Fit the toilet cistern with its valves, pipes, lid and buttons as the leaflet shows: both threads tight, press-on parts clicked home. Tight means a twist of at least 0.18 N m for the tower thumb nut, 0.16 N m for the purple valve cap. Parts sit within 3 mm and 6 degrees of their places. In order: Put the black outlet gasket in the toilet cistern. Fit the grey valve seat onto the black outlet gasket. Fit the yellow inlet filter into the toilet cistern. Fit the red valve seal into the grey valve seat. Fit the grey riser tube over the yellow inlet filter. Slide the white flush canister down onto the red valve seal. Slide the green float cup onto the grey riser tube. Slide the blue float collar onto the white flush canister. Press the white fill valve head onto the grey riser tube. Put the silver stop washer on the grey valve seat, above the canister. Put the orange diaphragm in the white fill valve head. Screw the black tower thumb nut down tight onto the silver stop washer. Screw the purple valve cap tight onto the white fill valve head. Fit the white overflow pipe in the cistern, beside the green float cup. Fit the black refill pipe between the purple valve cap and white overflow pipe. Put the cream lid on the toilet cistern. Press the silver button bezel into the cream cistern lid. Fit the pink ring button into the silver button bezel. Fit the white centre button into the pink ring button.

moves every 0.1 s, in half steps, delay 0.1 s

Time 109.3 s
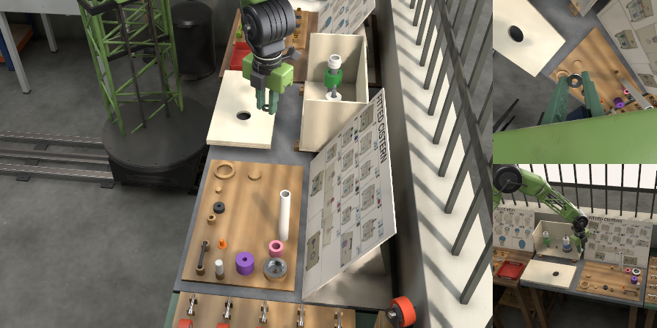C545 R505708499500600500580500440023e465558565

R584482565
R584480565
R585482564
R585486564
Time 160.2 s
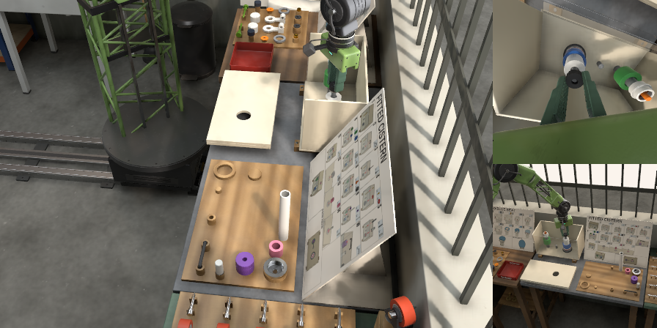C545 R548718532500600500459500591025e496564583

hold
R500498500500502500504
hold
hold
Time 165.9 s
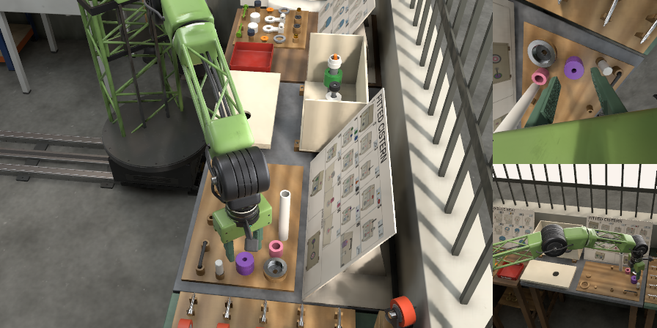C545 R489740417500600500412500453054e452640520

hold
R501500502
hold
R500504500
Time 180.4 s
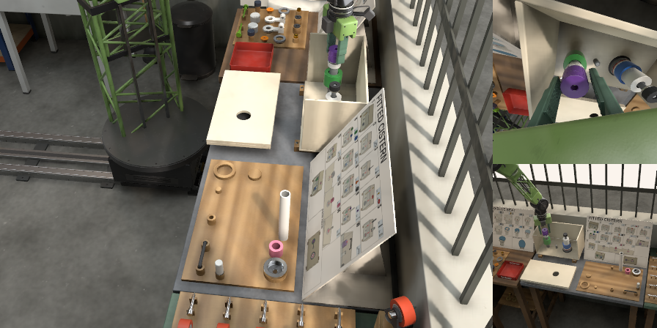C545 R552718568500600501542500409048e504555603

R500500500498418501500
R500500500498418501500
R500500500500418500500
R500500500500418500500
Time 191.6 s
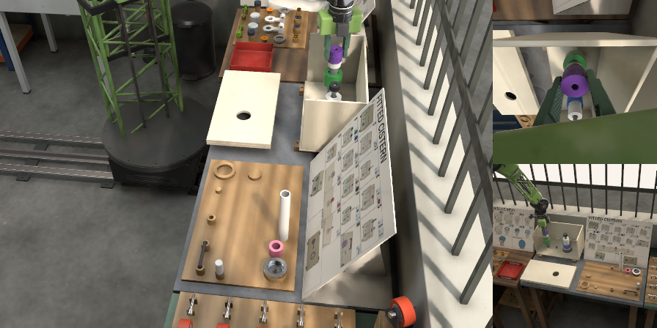C545 R552718568500600500599500513039e504555603

R500500500500508500500
R500500500500538500495
R500500500500568500500
R500500500500580500500
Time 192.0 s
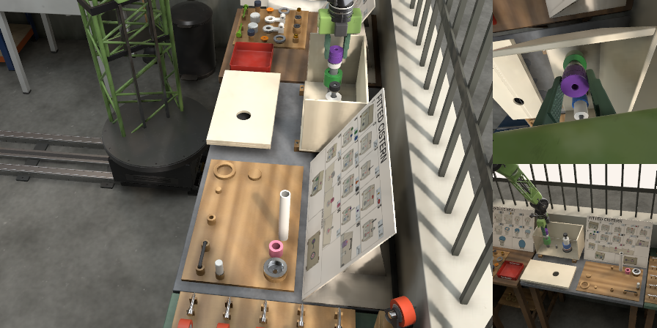C545 R552718568500600500600500494038e504555603

R500500500500582500500
R500500500500582500500
R500500500500582500500
R501498502500582500500
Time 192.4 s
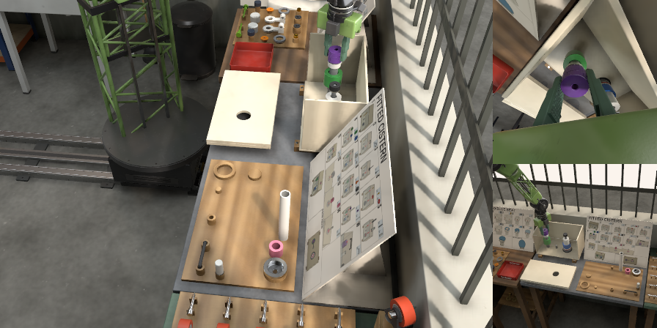C545 R552718568500600500578500437038e504555603

R500498500500582500500
R500498500502582499500
R500498500500582500500
R500498500500582500500
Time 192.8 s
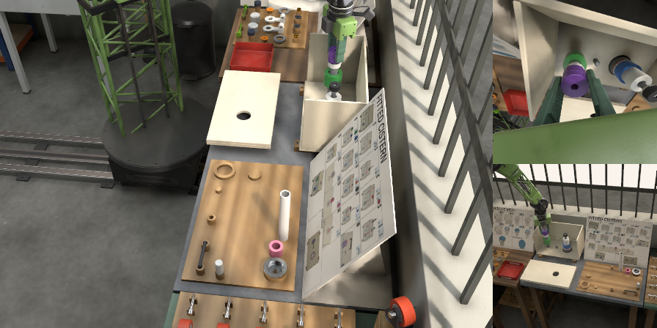C545 R552718568500600500527500404038e504555603

R501498502502582499500
R502498499500582500500
R502498499500582500500
R502498499502582499500
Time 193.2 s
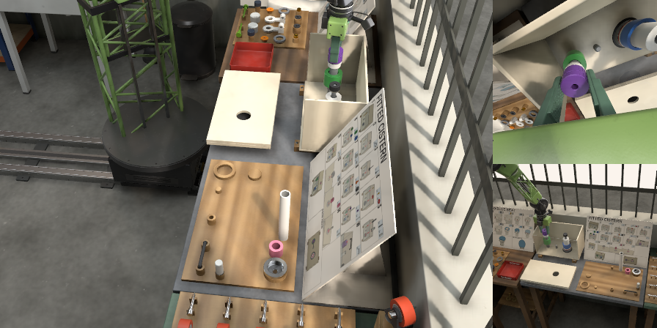C545 R552718568500600500466500406038e504555603

R502498499502582499500
R502498499502584499500
R502498499502584499500
R502498499502582499500
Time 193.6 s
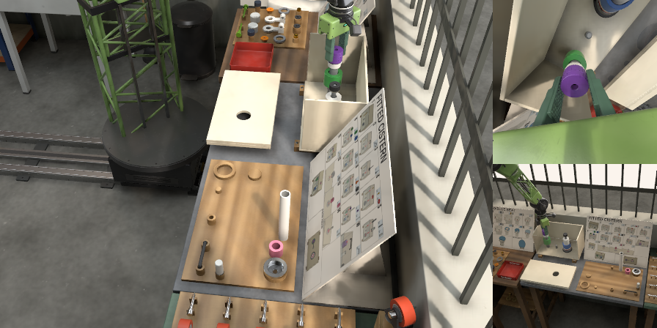C545 R552718568500600500417500444038e504555603

R502498499502582499500
R502498499499582498500
R502498499499582498500
R500498500502582499500
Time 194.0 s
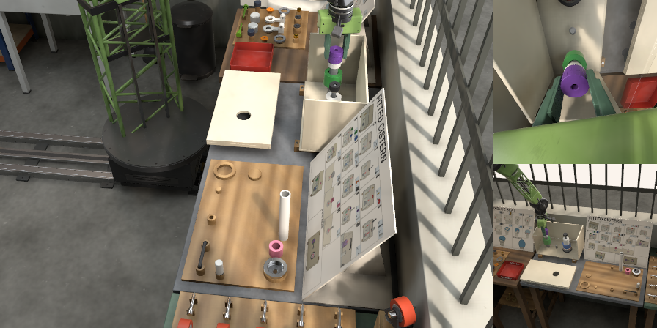C545 R552718568500600500400500502038e504556603

R499498498500582500500
R499498498499582498500
R500498500499582498500
R500498500500582500500
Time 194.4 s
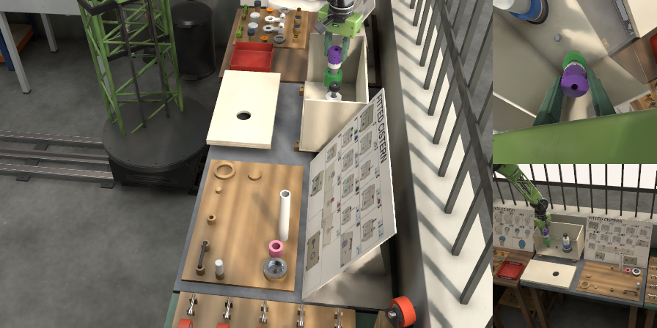C545 R552718568500600500420500560038e504556603

R500498500500582500500
R499496498500582500500
R500496500500582500500
R500496500500582500500
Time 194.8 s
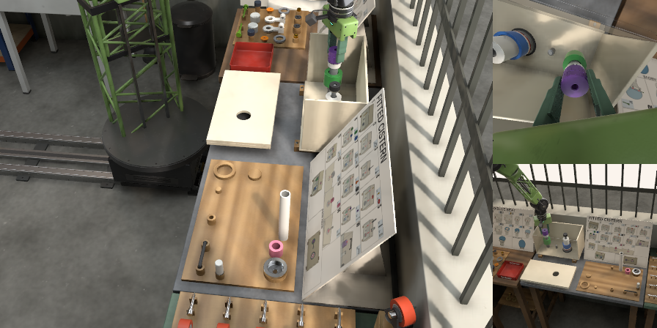C545 R552718568500600500469500595038e504556603

R500496500500582500500
R500496500500582500500
R500496500500570500500
R500496500500538500500
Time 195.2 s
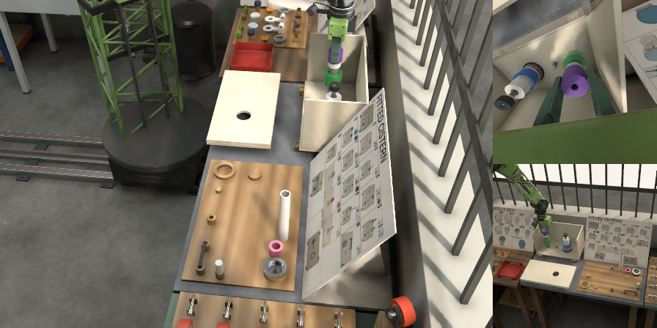C545 R552718568500600500529500596038e504556603

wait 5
R498492501
hold
hold
R500492500500500500510
hold
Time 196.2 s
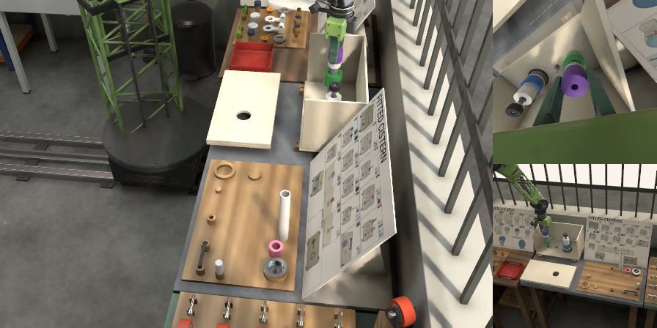C545 R552718568500600500539500592038e504556603

hold
hold
R500502500500488500500
R498500501500456500500
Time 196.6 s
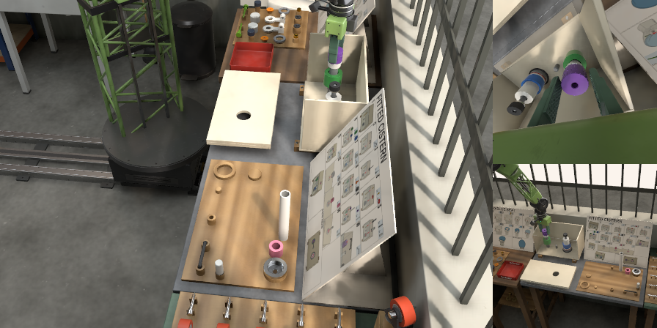C545 R552717568500600500539500592048e504555603

R500500500500430500500
R500500500500420500500
R500500500500418500500
R500500500500418500500
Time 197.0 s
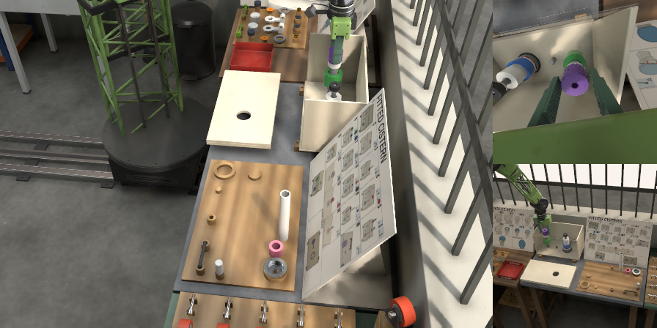C545 R552717568500600500495500600048e504555603

R500500500500418500500
R500500500500418500500
R500500500500420500500
R500500500500420500500
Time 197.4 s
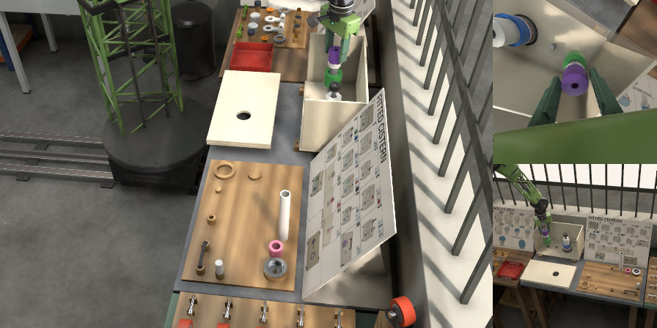C545 R552717568500600500438500578048e504555603

R500500500500418500500
R500500500500418500500
R500500500500420500500
R500500500500420500500
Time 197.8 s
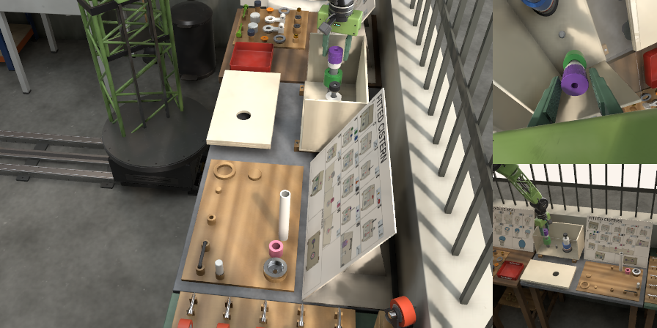C545 R552717568500600500404500528048e504555603

R500500500500418500500
R500500500500418500500
R500500500500418500500
R500500500500418500500
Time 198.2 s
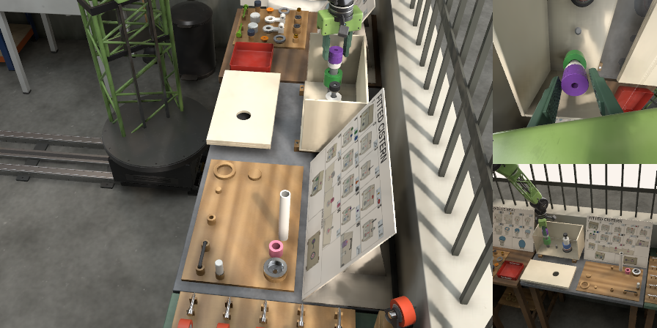C545 R552717568500600500405500468048e504555603

R500500500500420500500
R500500500500420500500
R500500500500418500500
R500500500500418500500
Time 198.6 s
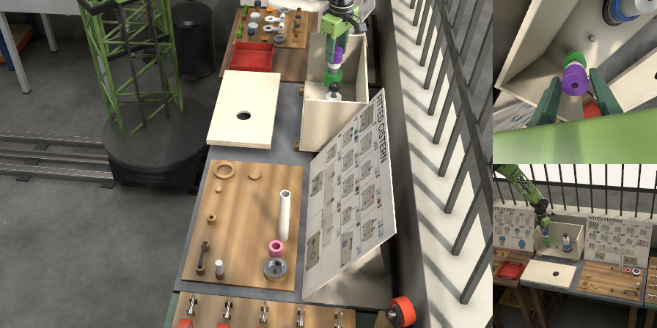C545 R552717568500600500441500419048e504555603

R500500500500418500500
R500500500500418500500
R500500500499420498500
R500500500499420498500
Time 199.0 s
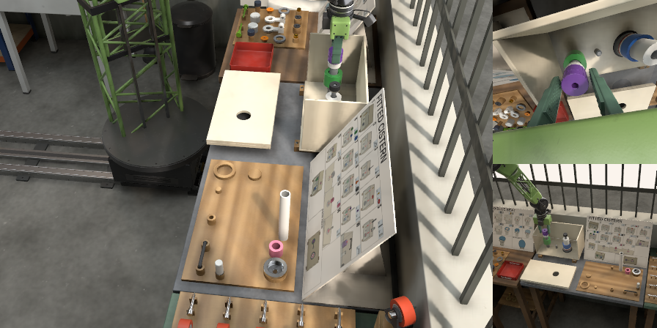C545 R552717568500600500499500400048e504555603

R500498500500418500500
R500500500500418500500
R500500500500418500500
R500500500498418501500
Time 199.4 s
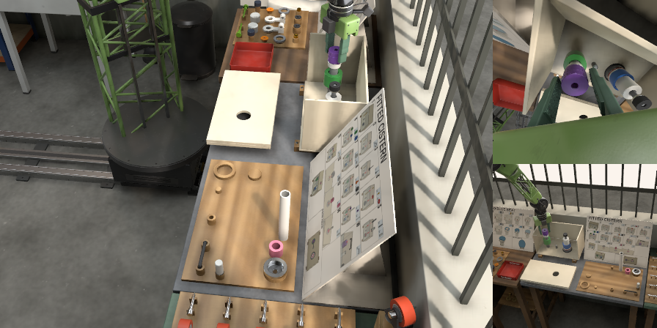C545 R552717568501600500557500418048e503555603

R500500500498420501500
R500500500500420500500
R500500500500418500500
R500500500500418500500
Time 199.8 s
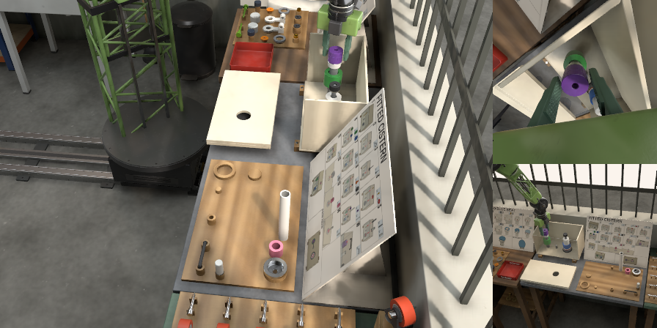C545 R552717568500600500594500466048e504555603

R500500500500418500500
R499500498500420500500
R500500500500420500500
R501500502500418500500
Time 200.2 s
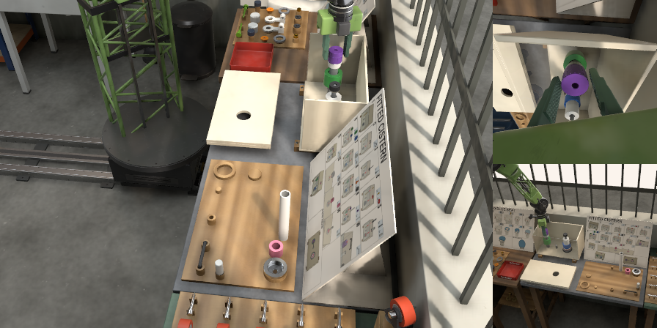C545 R552717568500600500596500526048e504555603

R500500500500436500500
R500500500500470500500
hold
hold
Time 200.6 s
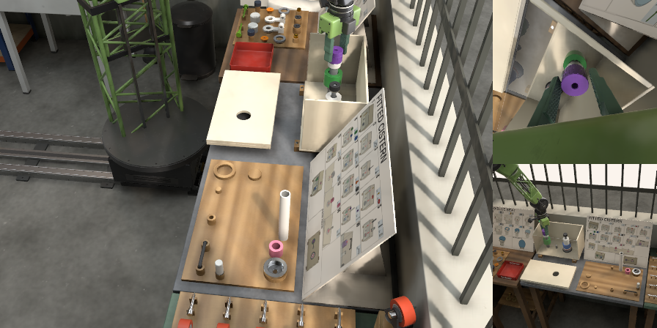C545 R552717568500600500576500565048e504555603

hold
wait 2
R499504498
hold
R500502500
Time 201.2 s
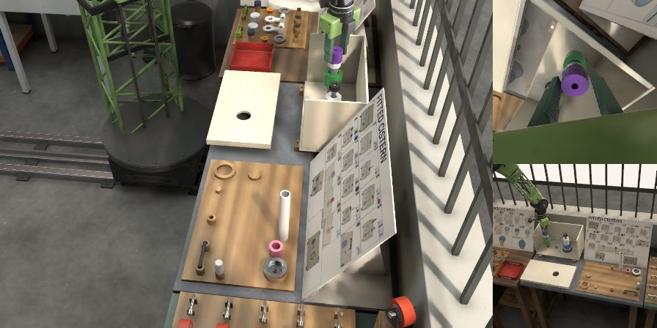C545 R552718568500600500576500565048e504555603

hold
hold
R500500500500500500485
hold
hold
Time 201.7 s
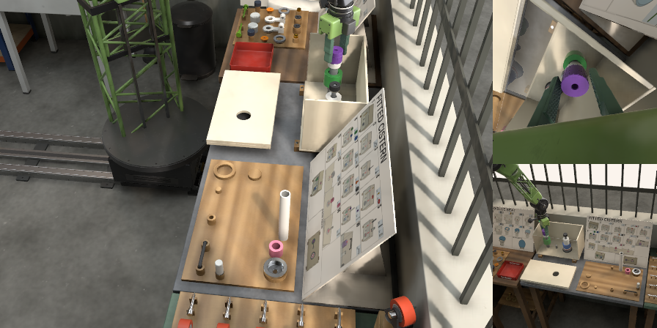C545 R552718568500600500576500565048e504555603

hold
R500500500500506500500
R500500500500534500500
R500500500500564500500
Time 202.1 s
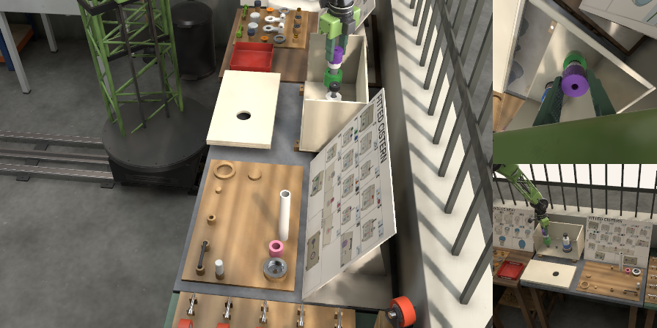C545 R552718568500600500577500564038e504555603

R500500500500578500500
R500500500500582500500
R500500500500582500500
R500500500500582500500
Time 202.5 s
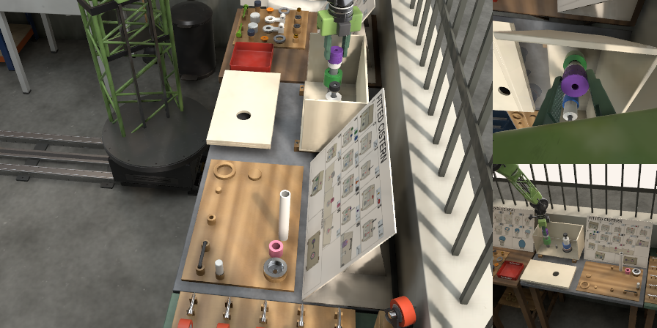C545 R552718568500600500599500515038e504555603

R500500500500582500500
R500500500500582500500
R500500500500582500500
R500500500500582500500
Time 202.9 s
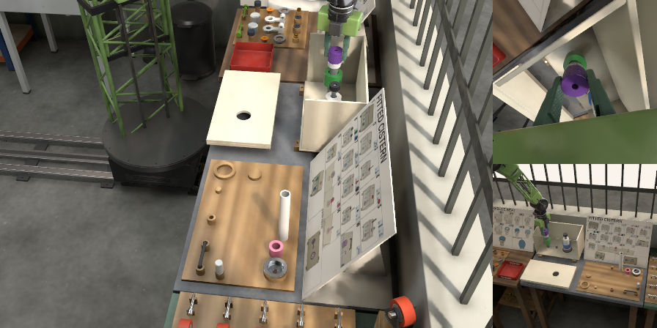C545 R552718568500600500589500455038e504555603

R500500500500582500500
R500500500500582500500
R500498500500582500500
R500498500500582500500
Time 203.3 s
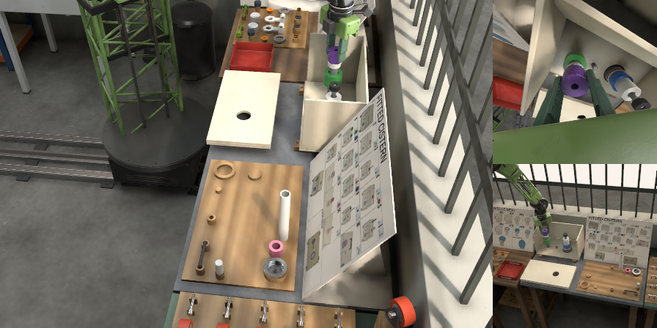C545 R552718568500600500546500411038e504555603

R500498500502582499500
R500498500502582499500
R500498500500582500500
R500498500500582500500
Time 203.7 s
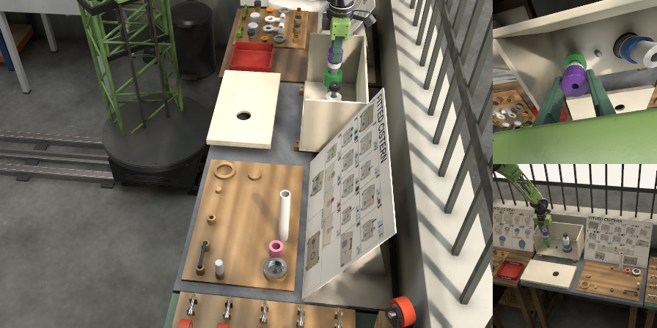C545 R552718568500600500486500401038e504555603

R500498500502582499500
R500498500502582499500
R500498500500582500500
R500498500500582500500
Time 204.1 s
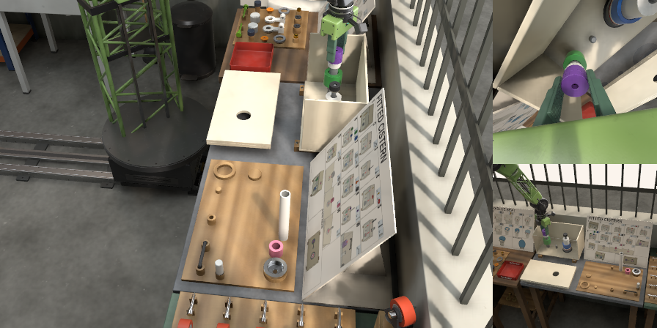C545 R552718568500600500431500427038e504555603

R500498500502582499500
R500498500502582499500
R500498500500582500500
R500498500500582500500
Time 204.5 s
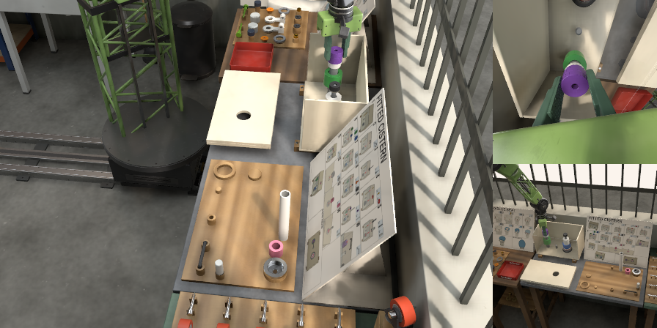C545 R552718568500600500402500481038e504556603

R500498500500582500500
R500498500500582500500
R500498500500582500500
R500498500500584500500
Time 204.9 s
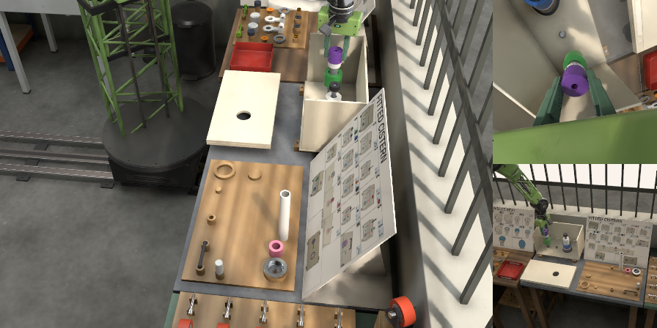C545 R552718568500600500408500540039e504555603

R501498502500586500500
R500500500500584500500
R500500500500566500500
R500500500500532500500
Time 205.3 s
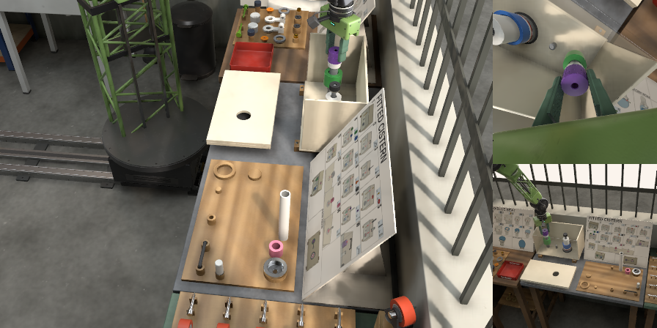C545 R552718568500600500448500586039e504555603

hold
R500500500500504500500
hold
R500500500500504500511
hold
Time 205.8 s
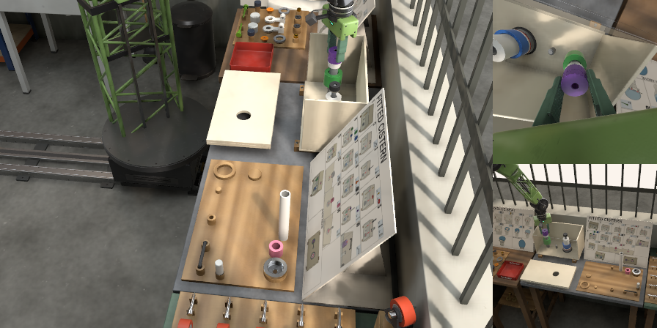C545 R552718568500600500460500592039e504555603

hold
hold
R500486500
R500464500
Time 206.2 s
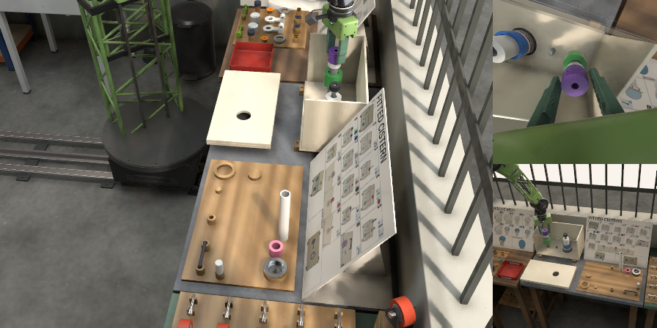C545 R552718568500600500461500592050e504555603

R497448495
R494442485500498500500
R489452465500494500487
R482466440500490500500
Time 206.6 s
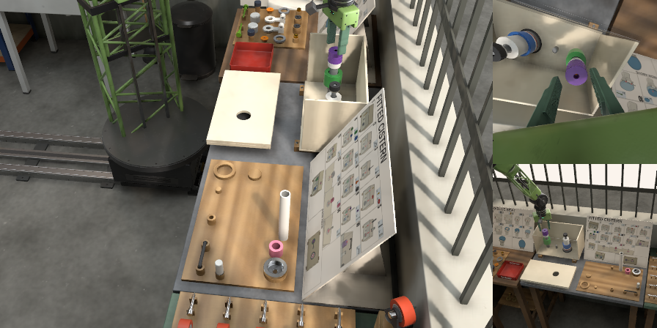C545 R552708566500600500461500592050e499549605

R474484416500488500500
R471496402500486500500
R470500400500484500500
R469500399500482500500
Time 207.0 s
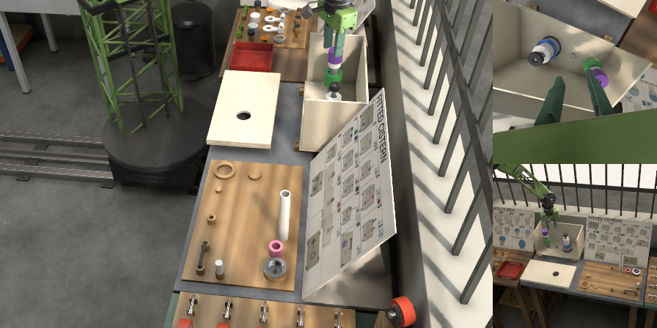C545 R547703550500600500453500588037e492549597

R469500399500482500500
R468500400500482500500
R468502400498482501500
R469500399497482499500
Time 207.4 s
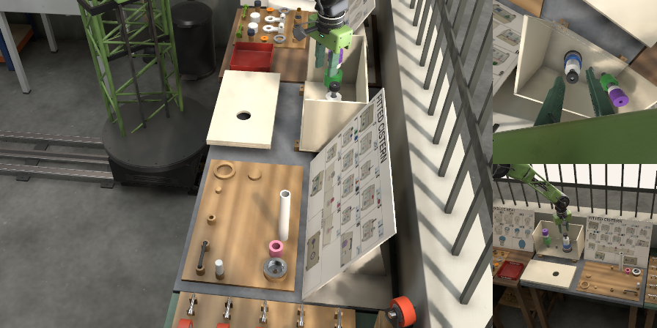C545 R540703528500600501442499581037e486554584

R470500400499482498500
R469502399500480500500
R468502400498480501500
R468502401498480501500
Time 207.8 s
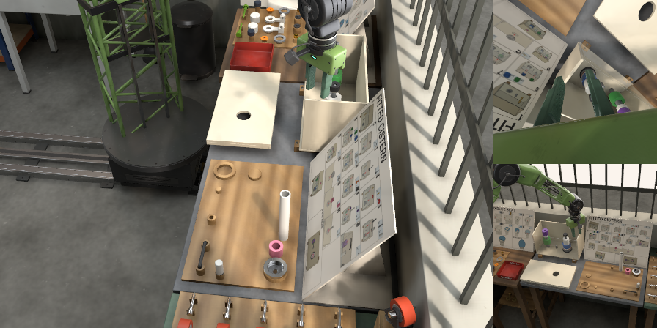C545 R533703506500600501430500572037e480561572

R470500400500480500500
R469500399500482500500
R469502399497482499500
R469500399497482499500
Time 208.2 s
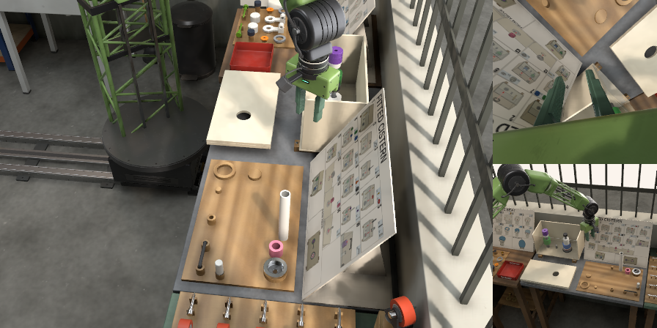C545 R526703484500600501421499561037e475570560

R469500399500482500500
R469502399500482500500
R470502400500484500500
R468502401498484501500
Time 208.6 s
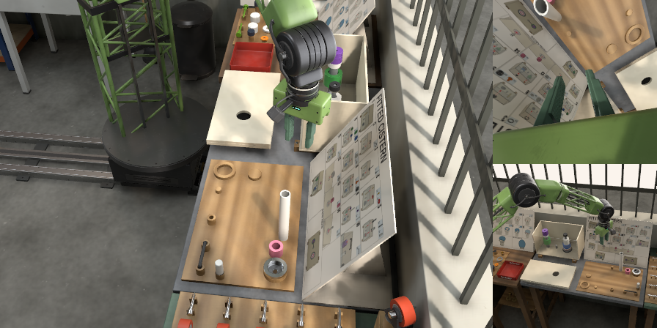C545 R519703462500600501413500549037e470582549

R471512407497486499500
R476522420499488498500
R484530443500492500500
R492536468498496501500
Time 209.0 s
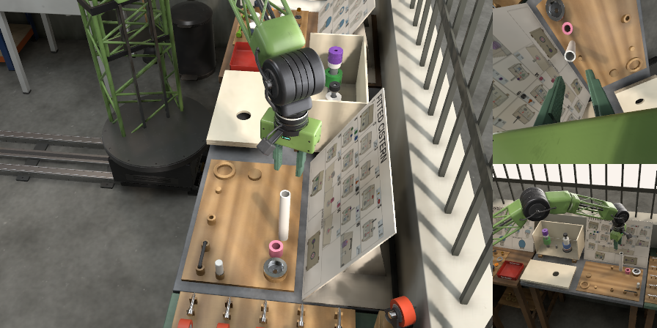C545 R513706442500600501408500540037e465598538

R496528488
hold
hold
R500498500500498500500
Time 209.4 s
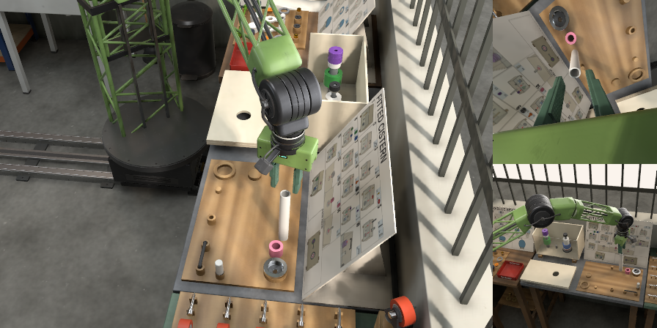C545 R511711438500600500407500538037e465605535

hold
hold
R501520502
R501544502
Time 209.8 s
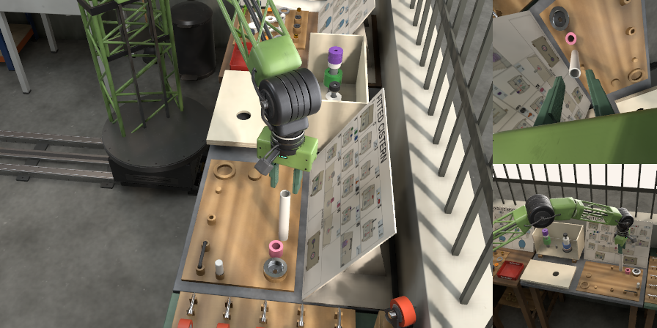C545 R511711438500600500407500537037e465605535

R502560499
R500556500
R500546500
R500534500
